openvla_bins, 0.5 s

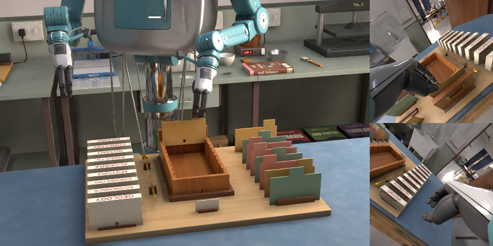R -340 -94 1529, 3 93 36, 17 35 -92, 25, tips 15 27 125, 21 66 125, 4 67 125. L 33 -29 1572, -18 93 33, -6 -34 94, 0, tips 16 -41 124, 21 -54 124, 3 -53 124. Base. Camera 690, -3 -93 -36

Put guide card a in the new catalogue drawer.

128 128 128 128 128 128 67 128 128 128 128 128 128 128 128 128 128 150 137 128 128 128 0 128 128 128 128 128 128 128 128 128 128 128 128
